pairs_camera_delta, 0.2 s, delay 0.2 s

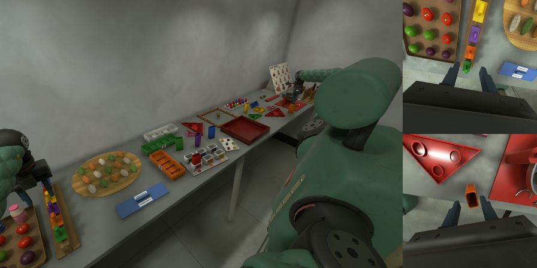R 773 -278 1584, -2 84 53, 39 -48 78, 46. L -525 205 615, -2 85 53, 74 -34 57, 46. Base. Camera 1515, 2 -84 -54

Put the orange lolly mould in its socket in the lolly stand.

R: position x=+2 y=-1 z=+1 rotation rx=+0.2 ry=-0.1 rz=-0.3 | L: position x=+0 y=+0 z=-1 | base forward=+0 left=+0 turn_left=+0.0
